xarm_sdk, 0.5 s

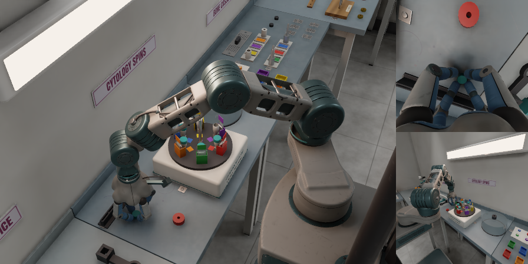R 524 160 27, 0 0 -100, 34 94 0, 27, tips 0 -25 158, 20 0 158, 0 21 157, -20 0 157. Base. Camera 25 736 1055, 33 -64 -69, -89 -45 -1
arm.set_servo_cartesian([524.1, 160.4, 27.0, -179.9, 0.0, 160.1])
arm.set_gripper_position(143)
arm.move_thumb(0.0, -24.9, 157.5)
arm.move_index(19.8, 0.0, 157.6)
arm.move_middle(0.0, 21.0, 157.3)
arm.move_ring(-20.0, 0.0, 157.3)
base.move(0.0, 0.0, 0.0)

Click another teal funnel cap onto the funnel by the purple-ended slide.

arm.set_servo_cartesian([482.2, 130.8, 56.6, -180.0, 0.1, 161.1])
arm.set_gripper_position(234)
arm.move_thumb(0.0, -45.2, 157.6)
arm.move_index(16.6, 0.0, 156.3)
arm.move_middle(0.0, 18.0, 157.4)
arm.move_ring(-17.7, 0.0, 156.2)
base.move(0.1, 0.0, 0.0)
